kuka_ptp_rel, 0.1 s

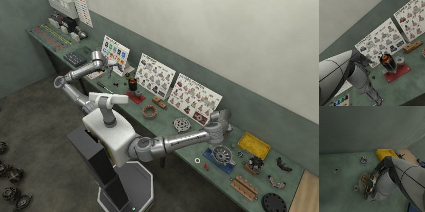R joints 89 58 -115 64 -103 56 -87, 740 -458 22, 0 0 -100, 54 -84 0, 38, tips 12 13 134, 16 88 136, 7 47 74, -11 44 66. L joints -9 86 44 138 87 -89 42, 432 457 305, 0 0 -100, -100 0 0, 104, tips 9 10 133, 25 -112 135, 6 -113 135, -11 -113 131. Torso joints 698. Base. Camera -208 -586 1254, 49 43 -76, 67 -74 2

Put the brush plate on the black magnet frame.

R: GRIP(23.4)
R: SET_thumb({thumb_x -0.9, thumb_y 0.5, thumb_z -0.8})
R: SET_middle({middle_x 0.0, middle_y 0.0, middle_z -1.1})
R: SET_ring({ring_x 0.0, ring_y 1.0, ring_z -1.1})
